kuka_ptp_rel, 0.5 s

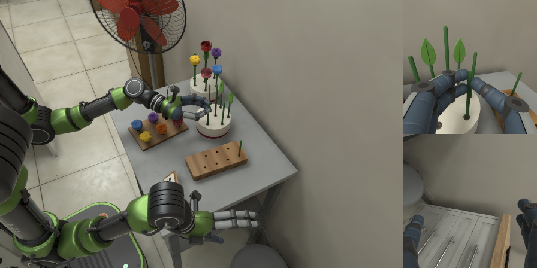R joints 29 -12 139 0 -106 0, 447 -422 892, 76 -42 -49, 43 -24 87, 126, tips 0 -75 146, 12 74 147, -12 74 147. L joints -17 0 108 66 -55 33, 612 -48 924, 89 -42 -16, -43 -90 -3, 1, tips 0 9 146, 12 -10 147, -12 -9 147. Torso joints 523. Base. Camera 213 -594 1606, 36 52 -77, 83 -55 2

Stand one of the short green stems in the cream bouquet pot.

L: PTP_REL {A1 -0.25, A2 -0.80, A3 -3.63, A4 1.96, A5 2.22, A6 -4.78}
L: GRIP(0.0)
